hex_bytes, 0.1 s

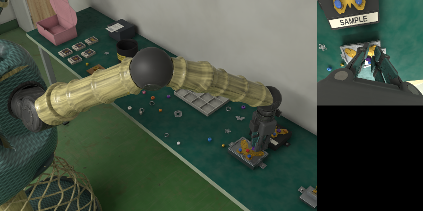R 337 1054 939, 0 100 -1, 29 -1 -96, 16. Camera 1923, -3 66 75, 100 5 0

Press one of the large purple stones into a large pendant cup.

801802805800800800EC8
